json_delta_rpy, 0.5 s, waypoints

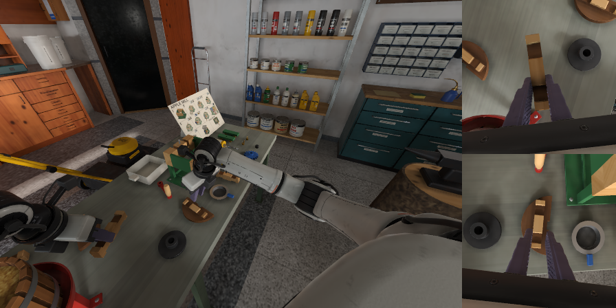R 572 -177 135, 32 11 -94, 32 -95 0, 23. L 546 113 174, 29 -20 -93, -58 -82 0, 23. Base. Head -34 37. Camera 143 -48 648, 67 -44 -60, -55 -83 0

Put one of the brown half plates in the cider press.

{"right": {"position": {"x": 2.7, "y": 0.1, "z": -56.5}, "rotation": {"roll": 0.2, "pitch": -0.3, "yaw": 1.9}, "grip": 0.39}, "left": {"position": {"x": 0.1, "y": 0.0, "z": 0.1}, "grip": 0.00}}
